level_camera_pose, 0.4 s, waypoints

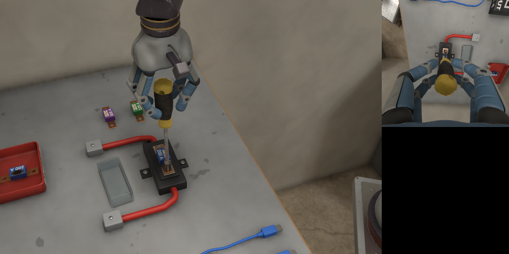R -46 496 568, -1 100 0, -90 0 -43, 27, tips 19 -22 146, 18 21 147, -18 22 146, -18 -21 147. Base. Camera 715, 0 70 71, 100 0 0
R488624392499600500410500457027t500500500i500500500m500500500r500500500 B500500500

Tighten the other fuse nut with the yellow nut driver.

R488624392499600500486500401027t499500500
